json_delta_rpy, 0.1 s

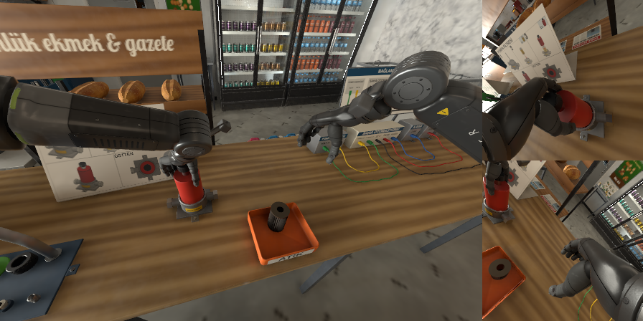R 509 -256 244, 0 0 -100, 90 45 0, 75, tips 15 2 125, 21 92 125, 4 92 126, -13 92 122, -28 94 108. L 541 108 144, 0 0 -100, -75 -67 0, 68, tips 16 -6 125, 21 -89 125, 4 -89 126, -12 -82 122, -27 -84 109. Base. Camera 176 -11 500, 76 -9 -64, -11 -99 2

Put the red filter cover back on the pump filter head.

{"right": {"grip": 0.79}, "left": {"rotation": {"roll": 0.1, "pitch": 0.0, "yaw": -11.4}, "grip": 0.55, "thumb": {"thumb_x": -0.2, "thumb_y": 1.0, "thumb_z": 0.0}}}
